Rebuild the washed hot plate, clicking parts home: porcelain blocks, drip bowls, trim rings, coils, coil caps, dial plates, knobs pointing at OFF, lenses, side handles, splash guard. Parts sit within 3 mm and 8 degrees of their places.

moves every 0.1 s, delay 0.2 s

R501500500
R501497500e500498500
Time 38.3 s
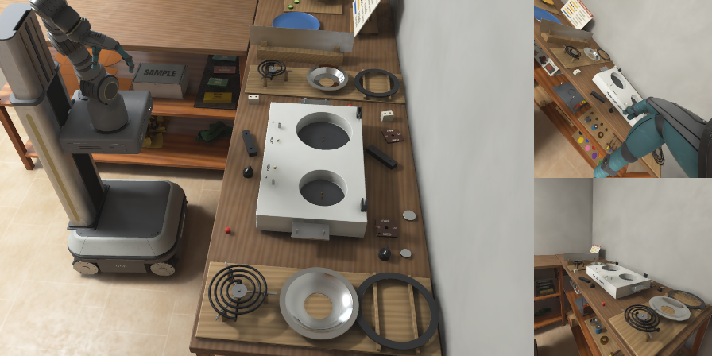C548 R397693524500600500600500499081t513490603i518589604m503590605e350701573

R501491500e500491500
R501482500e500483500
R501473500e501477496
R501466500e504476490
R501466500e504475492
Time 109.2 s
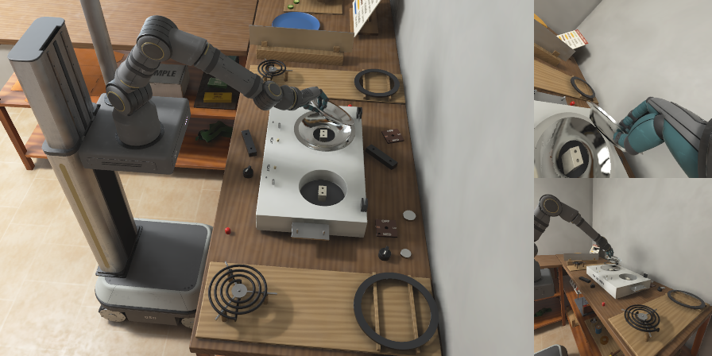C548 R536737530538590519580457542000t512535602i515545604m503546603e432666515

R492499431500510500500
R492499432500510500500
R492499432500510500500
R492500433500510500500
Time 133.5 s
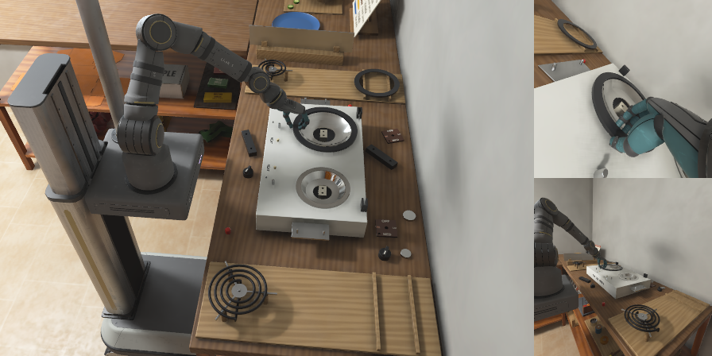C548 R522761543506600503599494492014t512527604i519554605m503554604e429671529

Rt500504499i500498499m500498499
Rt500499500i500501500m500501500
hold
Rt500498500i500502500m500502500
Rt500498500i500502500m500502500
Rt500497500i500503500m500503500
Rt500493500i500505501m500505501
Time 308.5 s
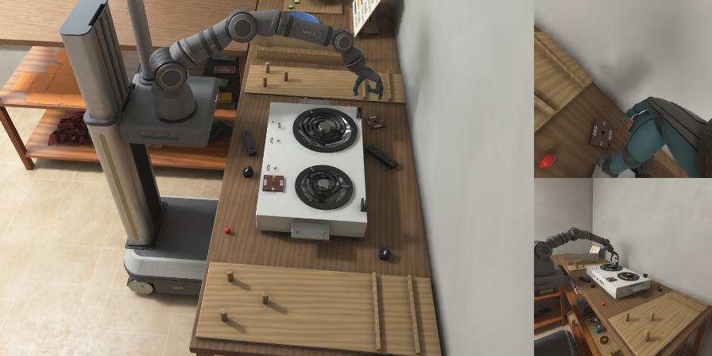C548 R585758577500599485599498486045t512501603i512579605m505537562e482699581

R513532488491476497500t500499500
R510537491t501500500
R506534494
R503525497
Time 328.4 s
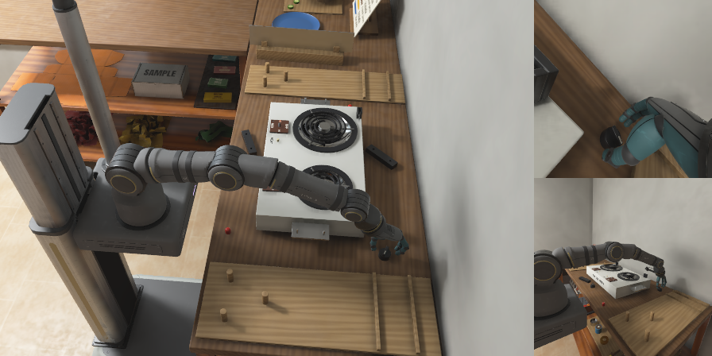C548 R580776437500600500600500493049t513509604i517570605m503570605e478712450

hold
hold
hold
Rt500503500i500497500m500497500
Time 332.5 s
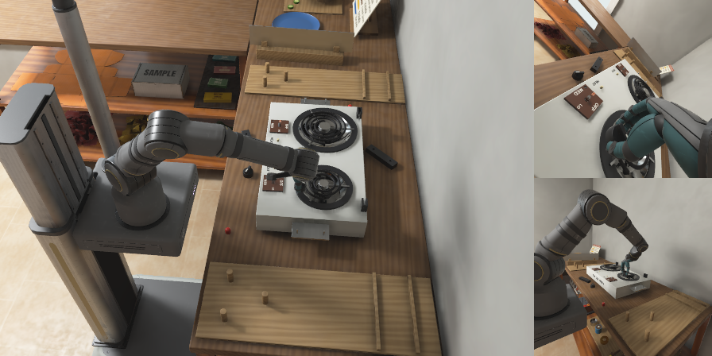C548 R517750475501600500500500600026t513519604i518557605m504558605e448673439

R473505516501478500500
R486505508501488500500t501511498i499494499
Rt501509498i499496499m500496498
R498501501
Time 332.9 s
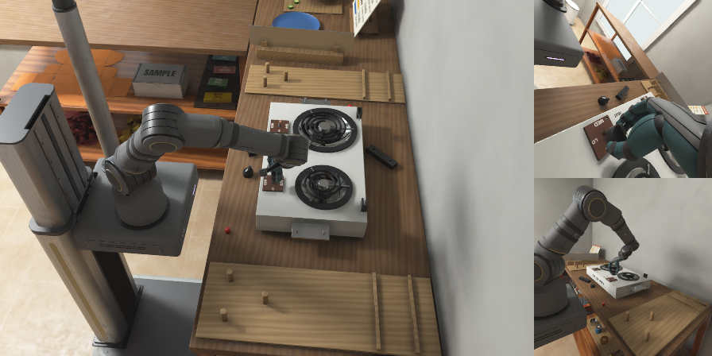C548 R505751482501600500467500594026t513519604i518557605m504558605e447672441

Rm500496499
hold
hold
R500501499500499501500
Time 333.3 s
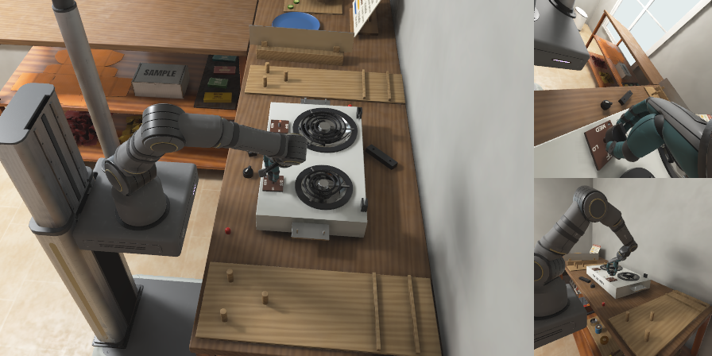C548 R504752483501600500464500593027t513519604i517558605m503558605e447672441

R500503500500498501500
R501506500500497501500
R501507501500496501500
R501507501
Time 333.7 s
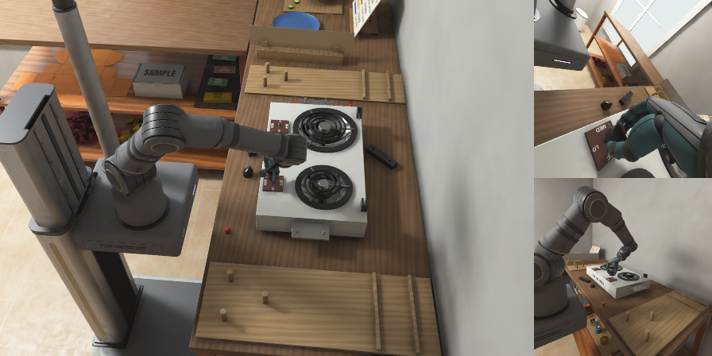C548 R504752483500600500463500593027t513519604i517558605m503558605e448673441

R500507500
R500507500
R500507499
R500506500
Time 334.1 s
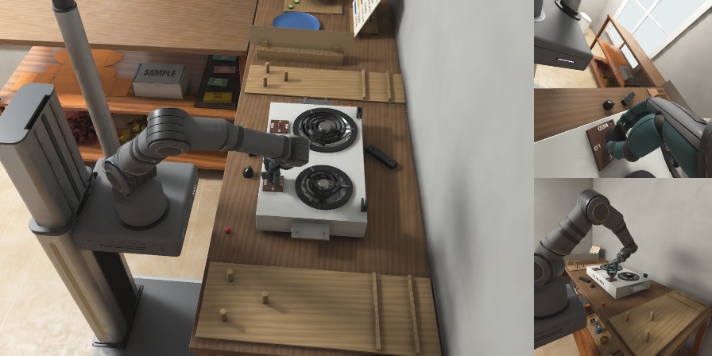C548 R504755483499600500460499592027t513519604i517558605m503558605e450674440

R500506500
R500506499
R500506499
R500505499
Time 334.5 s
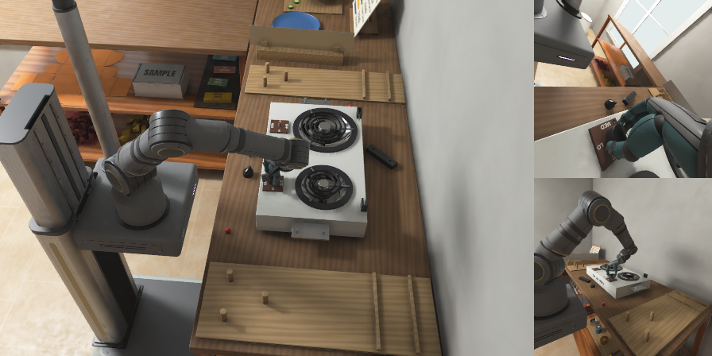C548 R504757483499600500460499592027t513519604i517558605m503558605e451675440

hold
hold
hold
Rt500505499i500497499m500497499
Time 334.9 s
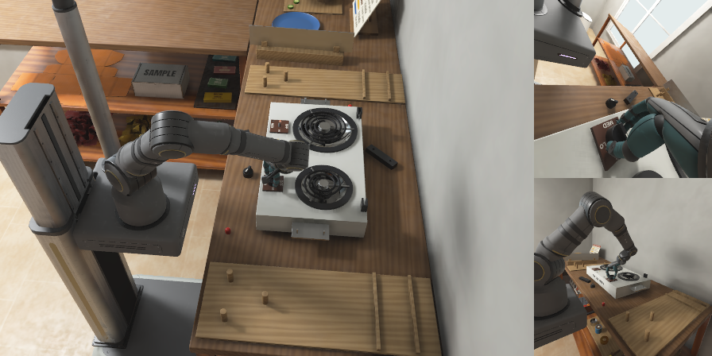C548 R504758483499600500460499592027t513519604i517558605m503558605e451675439

Rt500501500i500499500m500499500
Rt500499500i500501500m500501500
Rt500498500i500502500m500502500
Rt500498500i500502500m500503500
Rt500497500i500503500m500503500
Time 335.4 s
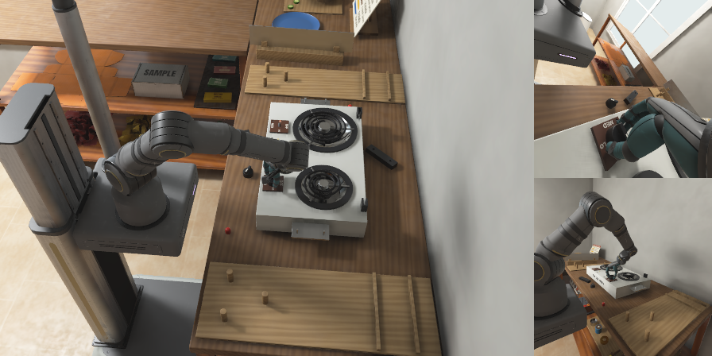C548 R504758483499600500460499592030t513517604i517560605m503560606e452675439

Rt500495500i500506500m500507500
Rm500505500
hold
hold
R500496500
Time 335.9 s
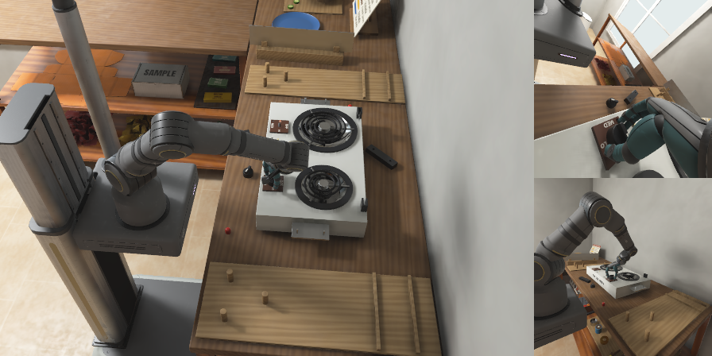C548 R504759483499600500460499592040t513513604i518565605m503566606e452676439

R500488500
R501481499
R501478498
R502481498
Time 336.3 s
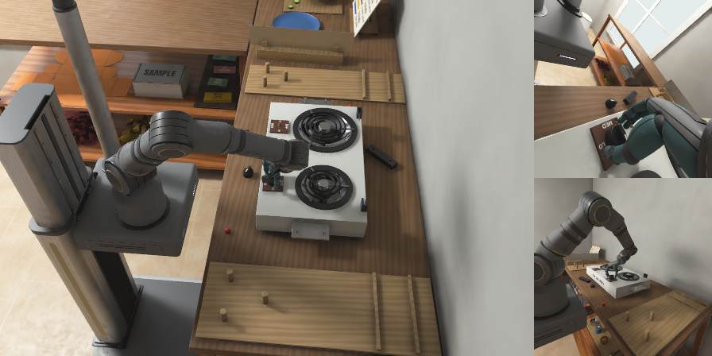C548 R504757483499600500460499592041t513512604i518566605m503566606e451675440

R501487498
R501493499
hold
hold
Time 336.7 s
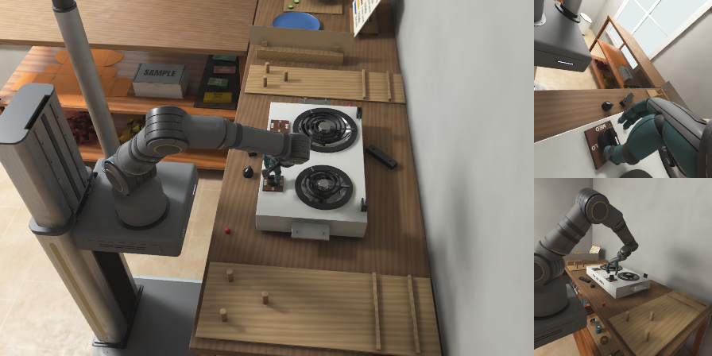C548 R504751483499600500460500592042t513512604i518566605m503566606e449673441

hold
Rt500503500i500498500m500497499
Rt500505500i500495500m500494499
Rm500495500
Rt499504500i500496500m500496500
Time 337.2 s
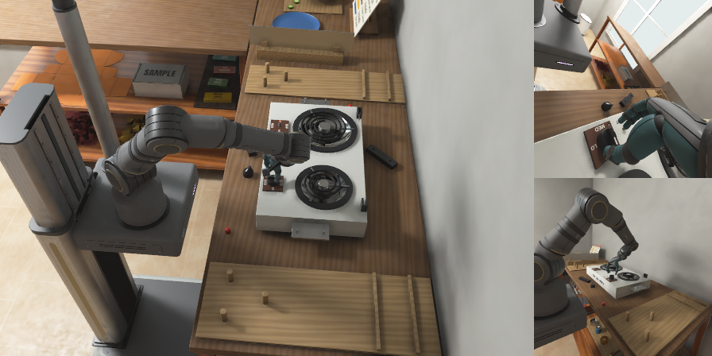C548 R504751483499600500460499592038t513514604i518564605m503564605e449673441

Rt499504500i500496500m500496500
Ri500496500m500495500
Rt500504500i500496500m500495500
Rt500504500i500496500m500495500
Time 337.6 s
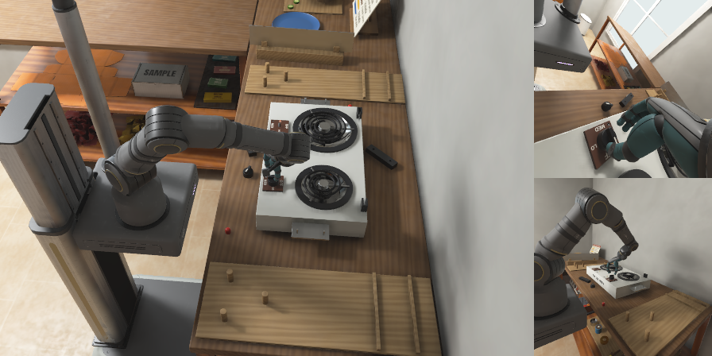C548 R504751483499600500460499592028t512519604i517559605m503558605e449673441

Rt500504500i500496500m500495500
Rt500504500i500496500m500495500
Rt500504500i500496500m500495500
Rt500504500i500496500m500495500
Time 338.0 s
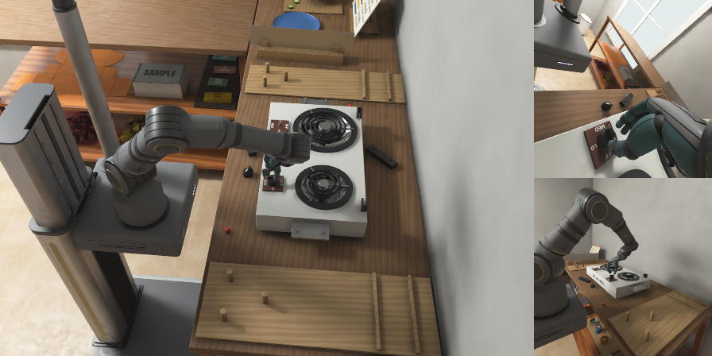C548 R504751483499600500460499592018t513523604i517554605m503552605e449673441

Rt500504500i500496500m500495500
Rt500504500i500496500m500495500
Rt500504500i500495500m500495500
Rt500504500i500495500m500495500
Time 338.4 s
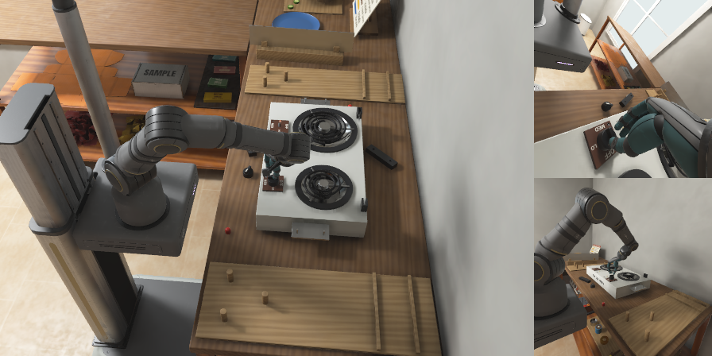C548 R504751483499600500460499592009t513527604i517550605m503547605e449673441

Rt500505500i500495500
Rt500505500i500495500
Rt500505500
R500502500t500505500
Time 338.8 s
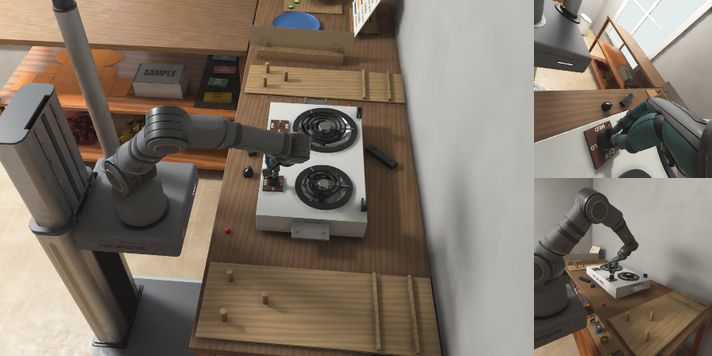C548 R504751483499600500460499592000t513532605i517544606m503542605e449673441

R500504500t500506498i500495498m500498499
R500507499t502515493i499488495m501495497
R500507499t501508497i499493498m500497499
R500508499t501503499i499497499m500499500
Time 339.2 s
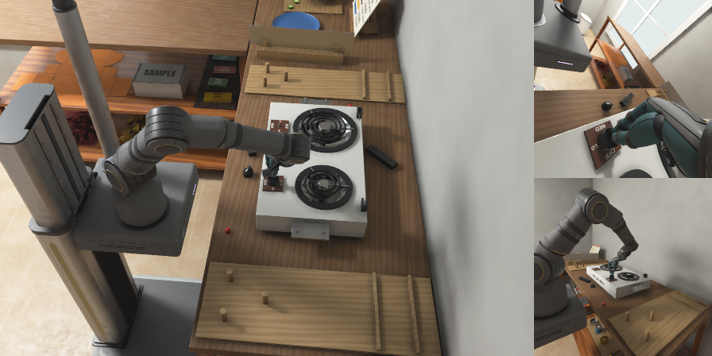C548 R504752483499600500460499592000t512536604i518542605m503541605e449673440

R500508499
R501511500t501503499i500498499
R501513499
R502515499
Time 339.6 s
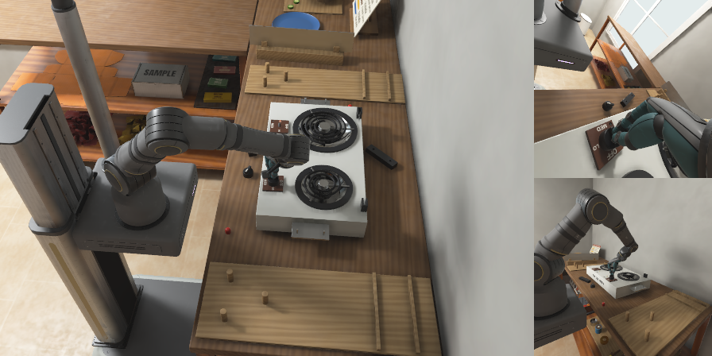C548 R504753483499600500460499592000t512534605i517540605m503539604e450674440

R502516498t502512495i500494498m500499499
R502500499t503522490i499489495m501496498
R502500498t504527486i498486493m501495497
R502500498t504527487i498485492m501492497
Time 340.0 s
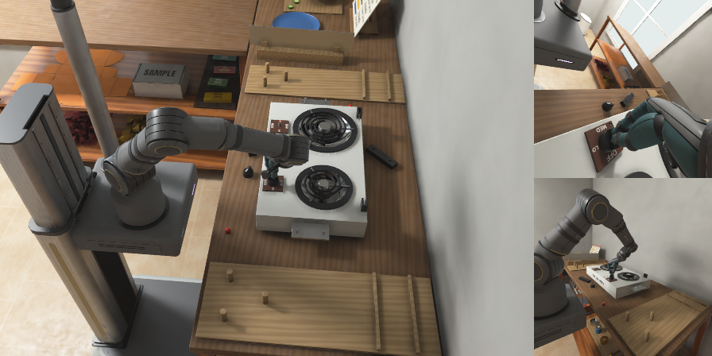C548 R504753484499600501460499592000t512534604i518539604m504538604e450674440

Rm499494497
hold
Rt504517493i499489495m501497498
R501498498t503511495i499493497m501499499
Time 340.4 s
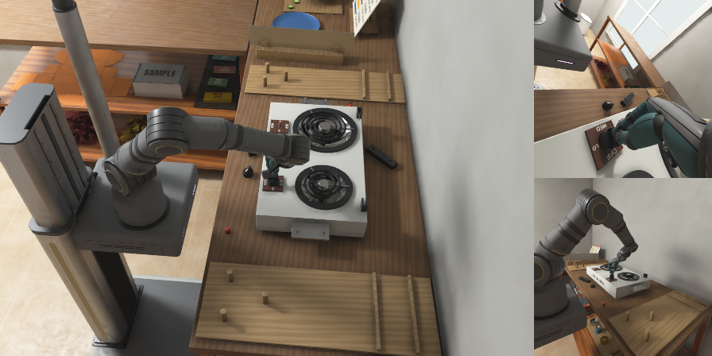C548 R504753483499600500460499592000t511539603i518539605m502538604e450674440

R501490499t502506497i500496498m501500500
R500484499t502502498i502498499m500501500
R500485499t501499499i501500500m500502500
hold
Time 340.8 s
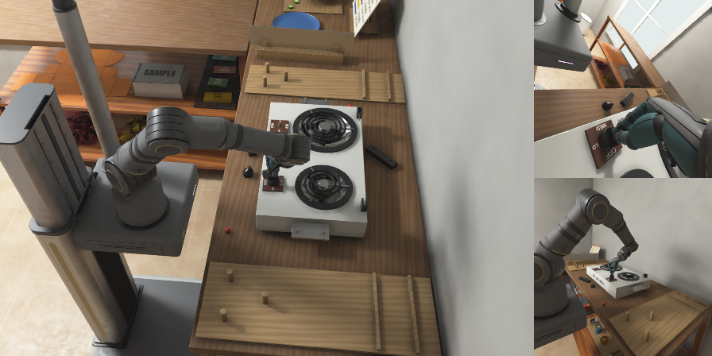C548 R504751483499600500460499592000t511537603i518541605m503540605e449673441

Ri500499500
R500499500500500500500
Rt500501500m500500501
hold
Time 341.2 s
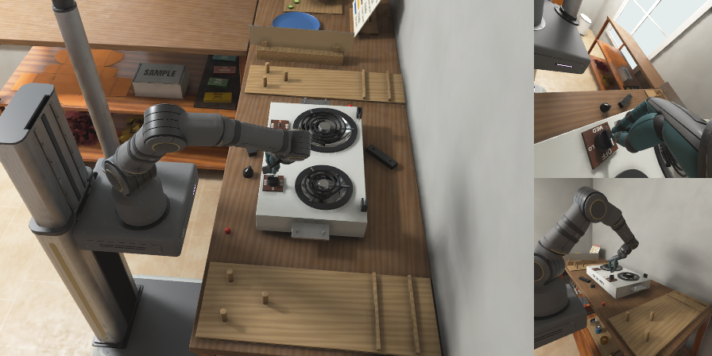C548 R504749483499600500460500592000t512536603i519542605m503541605e448672441

R500496500t501500500i500501500m500501501
R501487500t500491501i501509502m500510501
R504481501500505500500t500478502i501522502m499523502
R508483505500518500500t500473501i502528501m500523500
R515491509500531500500i500524500m501518499
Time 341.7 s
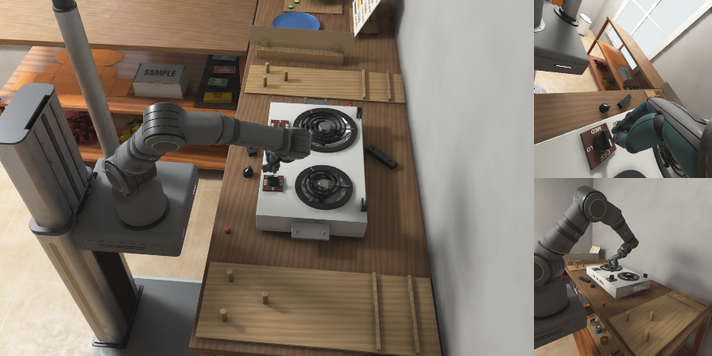C548 R504746483499600500461500592008t511528604i519547607m503550606e447672442

R523498512500542500500i499516497m501511498
R530503515500547500500t501496500i498506498
R536505517500550499500t501499500
R538506520501551499500i499499499
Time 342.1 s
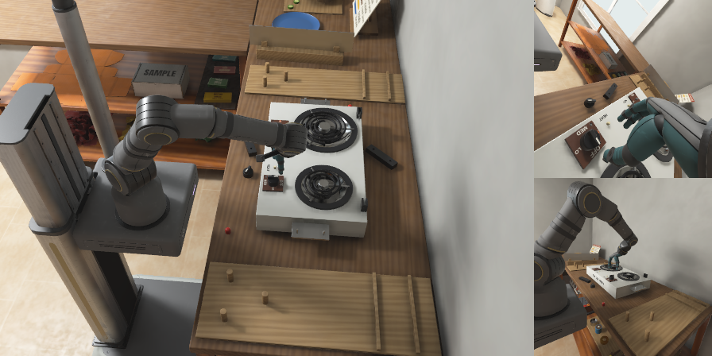C548 R509744486499600500491500600049t511508604i519570606m503568605e444669444

R538506524501551499500
R535506530501551499500
R529507536500551499500
R521506541500550499500
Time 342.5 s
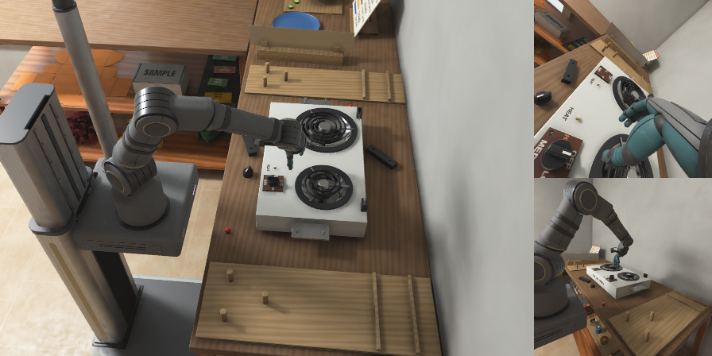C548 R522746493499600500550500587050t512508604i518570605m503570605e443667450

R511505543500546499500
R502503543501542498500
R493503542501539498500
R485502539501538498500
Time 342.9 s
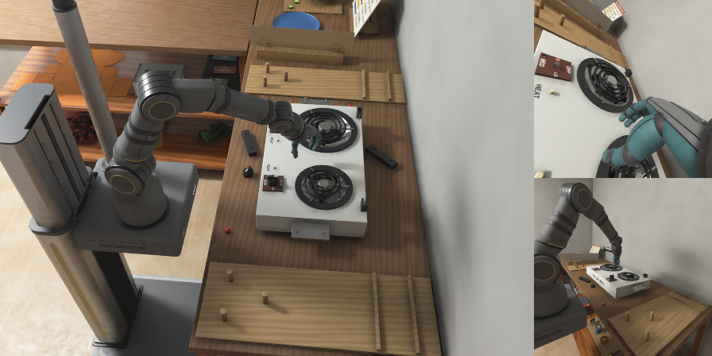C548 R527749504498600499583502556050t512508604i518570605m503570605e443666460

R478502537500538498500
R469502532500542498500
R461503527500546498500
R454503517500549498500
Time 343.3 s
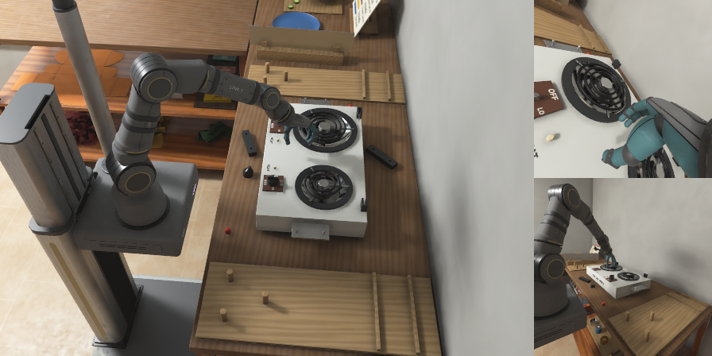C548 R520750517498600500599502513050t512508604i518570605m503570605e436665477

R450504508500551498500
R448506496500551498500
R447508487499552499500
R450513479499550500500
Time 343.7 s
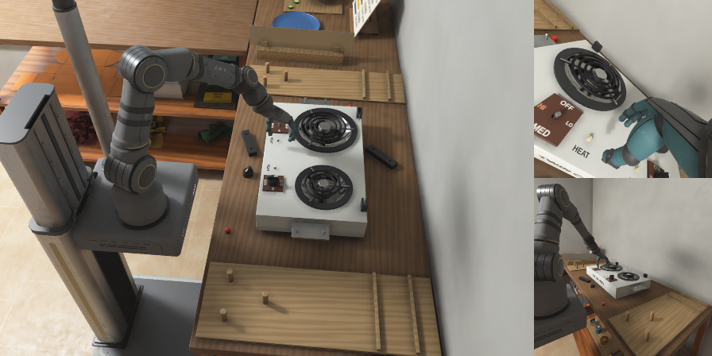C548 R506752522500600501592500462050t512508604i518570605m503570605e429665484

R454519474499547500500
R460531472500535501500
R467540474500521501500
R477541480
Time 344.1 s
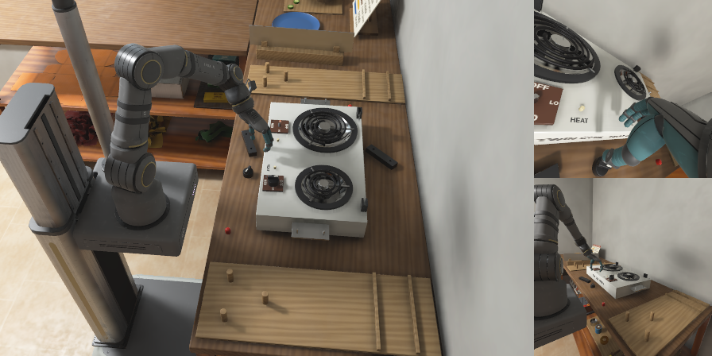C548 R493756516501600500566499425050t512508604i518570605m503570605e427666486

R487535488
R494523494
hold
hold
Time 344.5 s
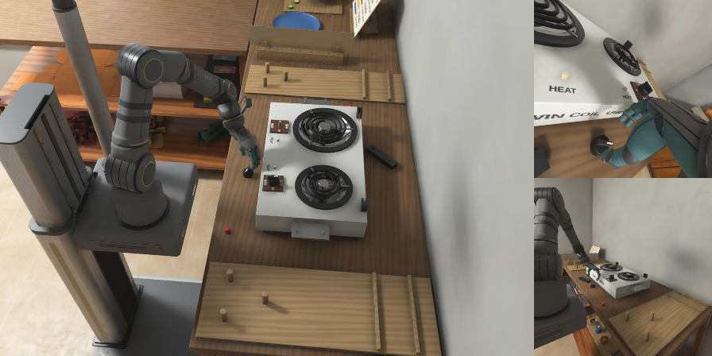C548 R486768510501600500556500417050t512508604i518570605m503570605e428668490

hold
hold
hold
R500507500
R500515501
